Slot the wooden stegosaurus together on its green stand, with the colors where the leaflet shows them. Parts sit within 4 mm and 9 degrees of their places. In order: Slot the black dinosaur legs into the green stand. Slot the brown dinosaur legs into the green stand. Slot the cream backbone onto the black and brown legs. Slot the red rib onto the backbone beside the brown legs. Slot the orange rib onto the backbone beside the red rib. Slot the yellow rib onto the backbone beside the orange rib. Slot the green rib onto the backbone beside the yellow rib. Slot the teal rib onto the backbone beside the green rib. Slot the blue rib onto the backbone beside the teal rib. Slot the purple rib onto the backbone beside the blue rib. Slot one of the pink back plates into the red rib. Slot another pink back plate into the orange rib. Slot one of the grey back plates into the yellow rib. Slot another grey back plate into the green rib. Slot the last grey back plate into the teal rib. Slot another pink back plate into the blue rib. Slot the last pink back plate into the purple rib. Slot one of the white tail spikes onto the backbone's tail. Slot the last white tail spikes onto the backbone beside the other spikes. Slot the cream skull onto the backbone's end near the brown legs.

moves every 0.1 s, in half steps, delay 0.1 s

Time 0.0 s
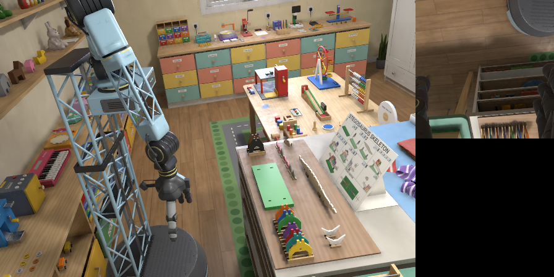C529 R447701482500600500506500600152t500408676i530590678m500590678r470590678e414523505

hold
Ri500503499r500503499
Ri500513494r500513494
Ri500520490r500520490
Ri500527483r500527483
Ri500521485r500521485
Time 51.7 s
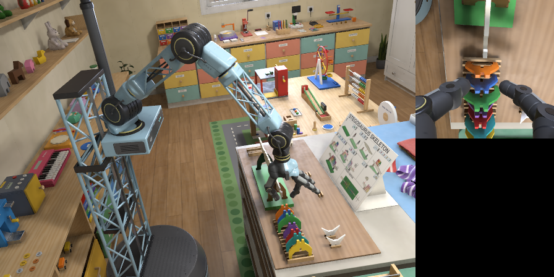C529 R549730524503600501600497508041t500467676i530624657m500531678r470624657e476575554

R511508388499500502500
R510508390499500502500
R509508403499500502500
R507510422499500502500
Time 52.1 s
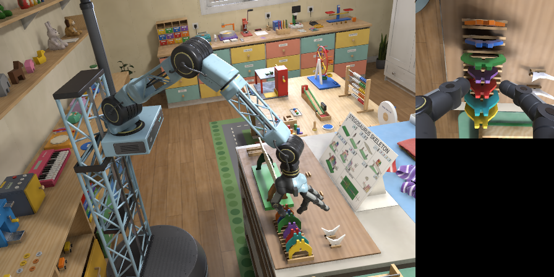C529 R551732502501600501600499508041t500467676i530624657m500532678r470624657e475584543

R505512453
R501516479
hold
R500504500
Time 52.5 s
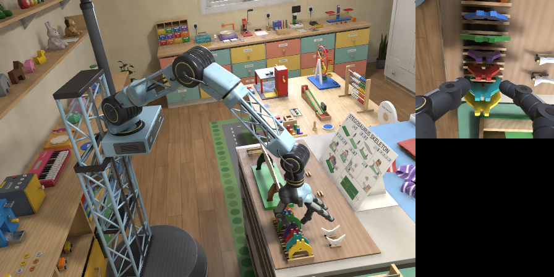C529 R552735496500600500600500508041t500467676i530624657m500532678r470624657e476589540

hold
hold
R500502500
R500514498
R499530496
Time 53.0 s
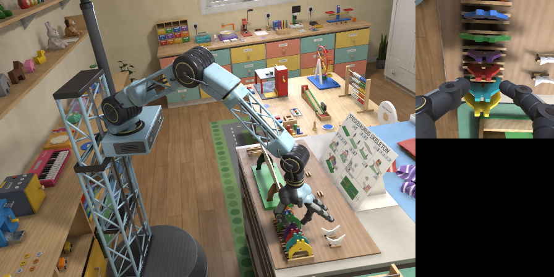C529 R552736496500600500600500509041t500467676i530624657m500532678r470624657e477590540

R499538496
R499538496
R500528498
R500520500
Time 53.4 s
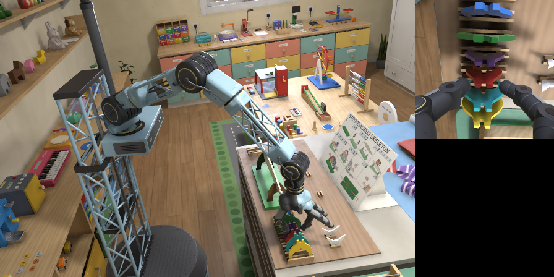C529 R552743495500600500600500508041t500467676i530624657m500532678r470624657e478595539

hold
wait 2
Rt500502500m500498500
Rt500505500m500495500
Rt500505500m500495500
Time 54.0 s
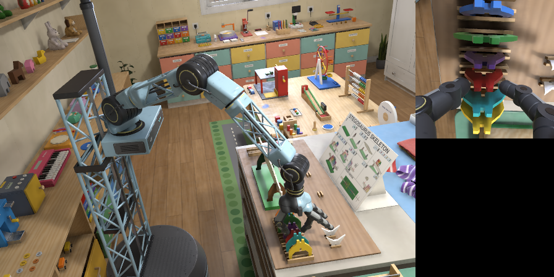C529 R552744495500600500600500509040t500467676i530624657m500531678r470624657e479595538

Rt500505500m500495500
Rt500505500m500495500
Rt500505500m500495500
Rt500505500m500495500
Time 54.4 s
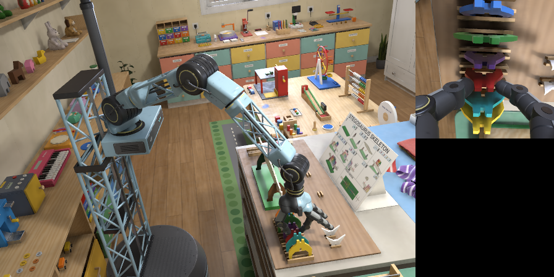C529 R552744495500600500600500509028t500473676i530624657m500524678r470624657e479595538

Rt500502499m500496498
Rt500507497i500495504m500487495r500496503
Rt500512495i500493506m500480492r500493506
R500496500t500514495i500492506m500478492r500492506
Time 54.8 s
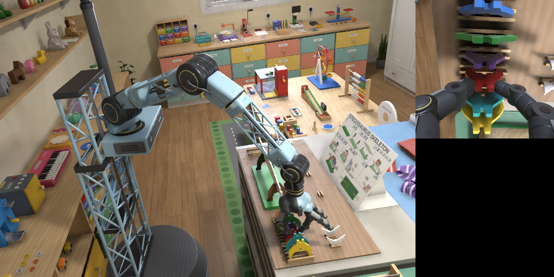C529 R552744495500600500600500509024t500475675i530621660m500522678r470621660e479595538

R500478500t500514495i500492506r500492506
R500456500i500492506r500492506
R500428500i500492505r500492505
R499408504i500492505r500492505
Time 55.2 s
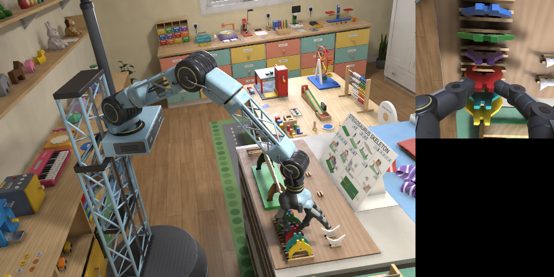C529 R552736495500600500600500509023t500475675i530611667m500522678r470611668e477590540

R498396517i500492505r500492505
R495394536i500492505r500492505
R494408565i500492504r500492505
R493430588502500500500i500492504r500493503
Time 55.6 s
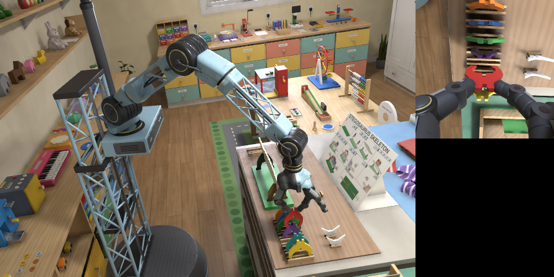C529 R551716502501600500600499509023t500475675i530601673m500522678r470601674e471575547

R492454607
R491470614
R490478618i500498501r500498501
R491480620502500500500
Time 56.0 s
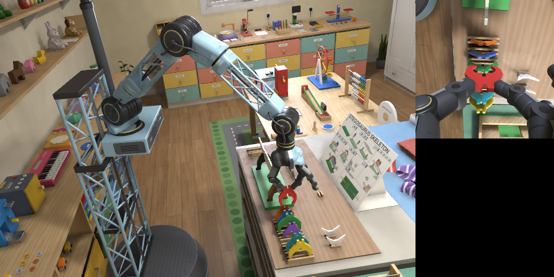C529 R549709524501600500600499508023t500475675i530596676m500522678r470596675e468563559

R490478618
R488478618502502500500
R490478618e486466551
R490482618e488470550
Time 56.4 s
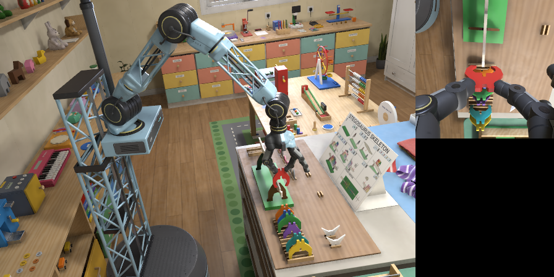C529 R548704548503600501600497507023t500475675i530595676m500522678r470595676e465555571

R491492614502500500500e494476551
R490508608
R494538574
R496560534502500501500
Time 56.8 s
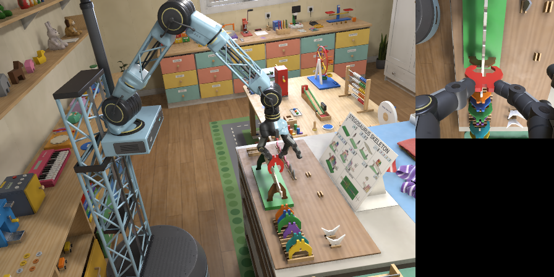C529 R546706569503600501600497508023t500475675i530595676m500522678r470595676e466552580

R500560506
R500542500
R500518500
hold
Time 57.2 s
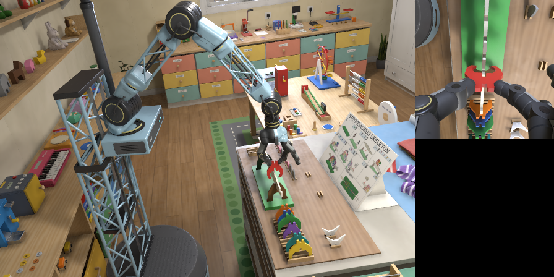C529 R546715570502600502600498507023t500475675i530595676m500522678r470595676e471557579

hold
hold
hold
R500502500
R500508500498500500500
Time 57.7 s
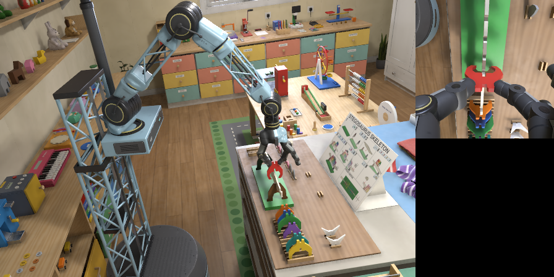C529 R546715570502600502600497507023t500475675i530595676m500522678r470595676e470557579

R500512500496500501500
R500512500
R500510500
R500510500
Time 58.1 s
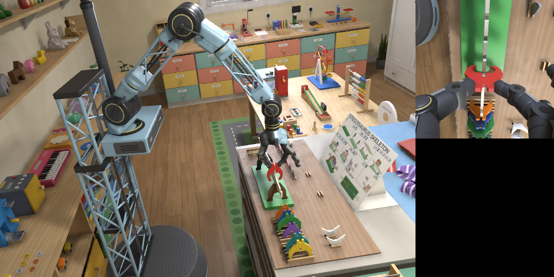C529 R546717570502600500600498507023t500475675i530595676m500522678r470595676e472558580

R500510500
R500512500
R500512500
R500512500
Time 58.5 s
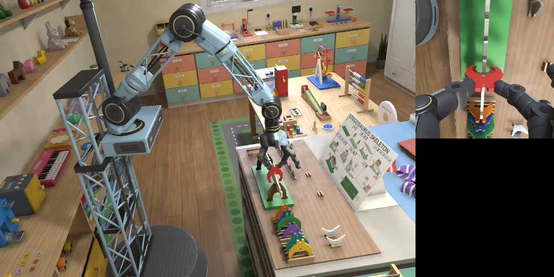C529 R546720569502600500600498507023t500475675i530595676m500522678r470595676e473559580

R500510500
R500510500
R500510500
R500510500
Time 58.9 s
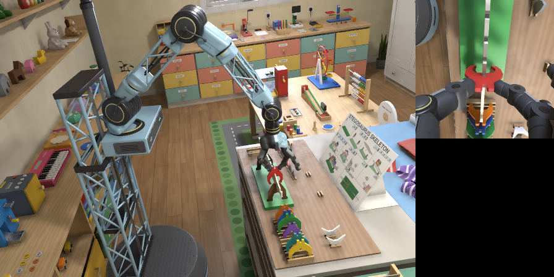C529 R546722570502600500600498507023t500475675i530595676m500522678r470595676e475561580

R500510500
R500510500
R500512500
hold
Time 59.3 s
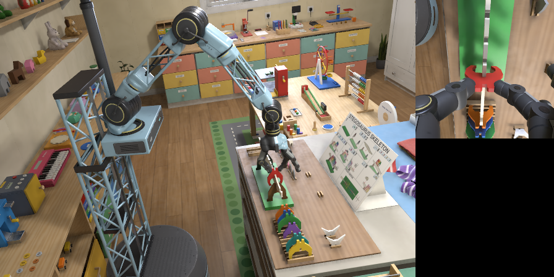C529 R546724570502600500600498507023t500475675i530595676m500522678r470595676e476562580

hold
hold
hold
hold
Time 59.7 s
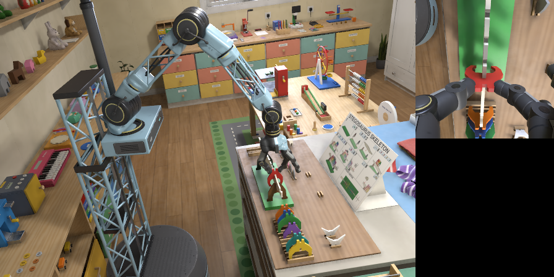C529 R546725570502600500600498507023t500475675i530595676m500522678r470595676e476562580

Rt500508497m500487496
Rt500501500m500498500
Rt500499500m500501500
hold
Rt500499500
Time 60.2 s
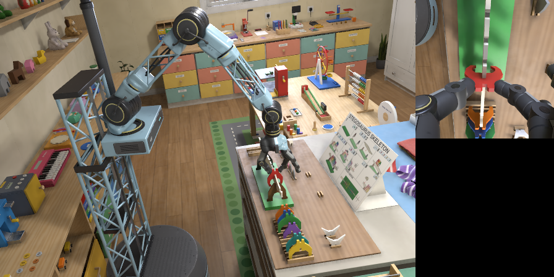C529 R546725570502600500600498507027t500474676i530595676m500524678r470595676e476562580

Rt500499500m500500499
Rt500497500m500502500
Rm500503500
Rm500502500
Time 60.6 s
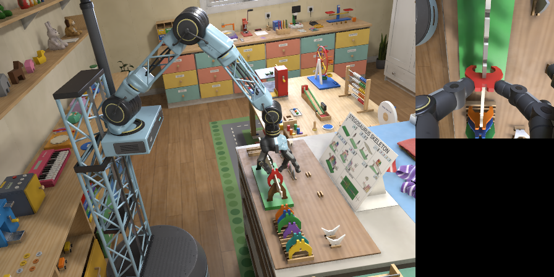C529 R546725570502600500600498507030t500472676i530595676m500525678r470595676e476562580

Ri500514492m500502500r500515492
R499494496t500498500i500517491m500503500r500517491
R500476490t500497500i500517490m500504500r500519488
R501470471t500497500i500515490r500516489
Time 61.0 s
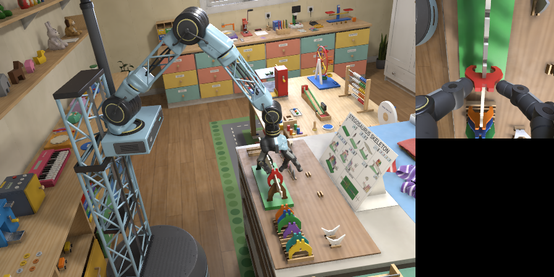C529 R546724569502600500600498507035t500470676i530609669m500528678r470609669e475561579

R505490439i500513490r500512490
R508518409500500502500r500507494
R509532395r500503497
R509532395500498502500i500502498
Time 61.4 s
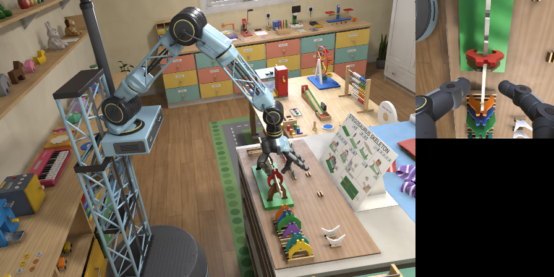C529 R547723556501600501600499507039t500467676i530623659m500530678r470620661e475565570

R508530399
R507528405t500499500i500501499m500501500r500505496
R506526418498500500500
R503520439r500503497
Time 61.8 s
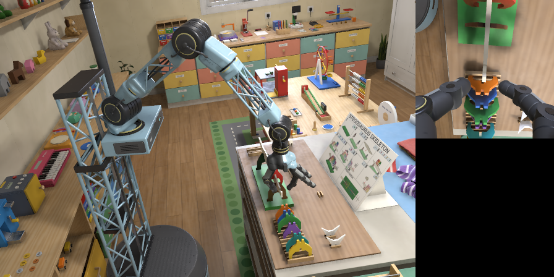C529 R549729536500600501600500509040t500467676i530624657m500531678r470623659e477573559

R502520467
R501516487
R500510498
hold
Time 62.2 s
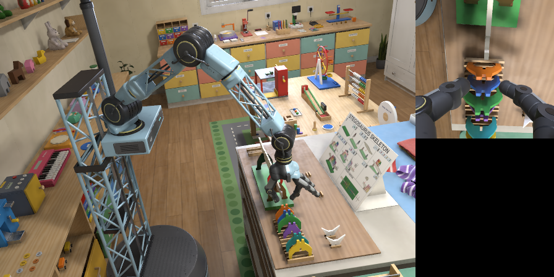C529 R549733530500600500600500509041t500467676i530624657m500531678r470625657e478576556

hold
hold
R500522498
R499544496
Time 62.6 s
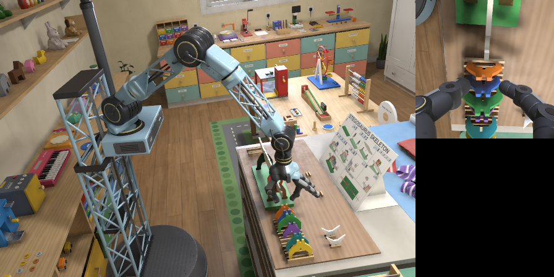C529 R549734530500600500600500509041t500467676i530624657m500531678r470625657e478577556

R500552498
R500538498
R498518500
R498506500
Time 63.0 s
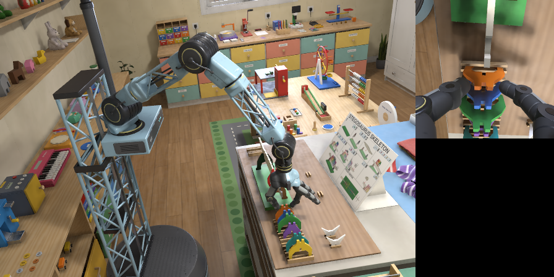C529 R549742529500600500600500509041t500467676i530624657m500531678r470625657e481582555

hold
Rt500502500m500498500
Rt500505500m500495500
hold
Rt500505500m500495500
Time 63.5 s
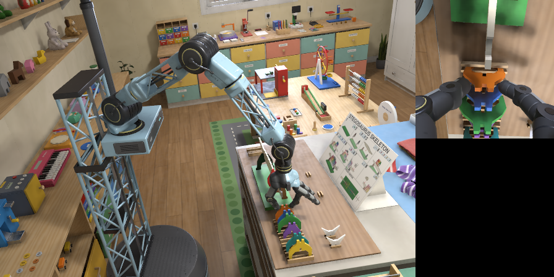C529 R549742529500600500600500509036t500469676i530624657m500528678r470625657e481582555

Rt500505500m500495500
Rt500505500m500495500
Rt500505500m500495500
Rt500502499m500496499
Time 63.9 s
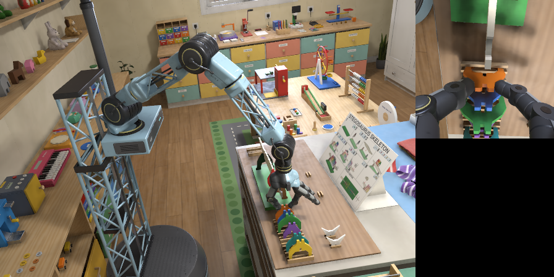C529 R549742529500600500600500509026t500474676i530624657m500524679r470625657e481582555

Rt500507498i500495504m500488496r500495504
Rt500512495i500493506m500480492r500493506
R500496500t500514495i500492506m500479491r500492506
R500478500t500515495i500492506m500479492r500492506
R500456500i500492506r500492506
